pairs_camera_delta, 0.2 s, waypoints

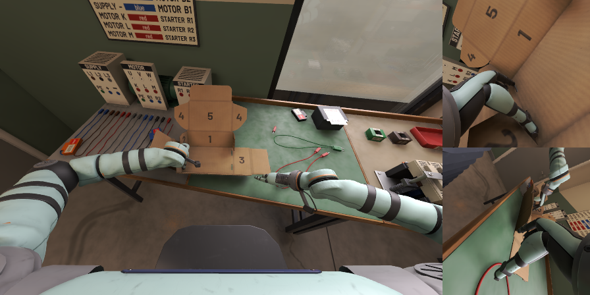R 187 132 583, 1 24 97, -96 -26 7, 60, tips 12 -10 103, 13 89 104, 5 36 63. L -163 46 677, -14 57 81, -1 82 -58, 64, tips 12 14 100, 13 -88 104, 5 -37 63. Base. Head 0 50. Camera 1431, 0 -59 -80

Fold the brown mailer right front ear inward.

R: position x=-18 y=+12 z=+8 rotation rx=+0.5 ry=+0.0 rz=+0.0 thumb thumb_x=+0 thumb_y=+1 thumb_z=+1 index index_x=+0 index_y=-1 index_z=+0 middle middle_x=+0 middle_y=+0 middle_z=+1 | L: position x=+1 y=+7 z=+5 rotation rx=-1.9 ry=+0.2 rz=+0.4 grip=-15 thumb thumb_x=-1 thumb_y=-1 thumb_z=+1 index index_x=+4 index_y=+13 index_z=+3 | base forward=+0 left=+0 turn_left=+0.0
